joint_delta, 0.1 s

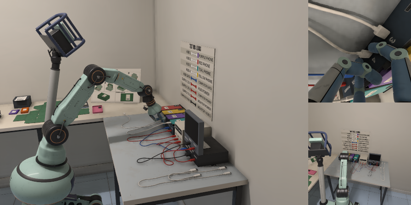R joints -18 22 87 -18 37 29, 612 163 29, 41 0 -91, 91 1 41, 34, tips 0 28 100, 21 14 147, -19 10 146. Torso joints 74. Base. Camera 170 -1495 710, 22 93 -30, 97 -24 -2

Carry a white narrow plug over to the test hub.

R500500500500500500495t500500501i497494499m501499500 B500500500
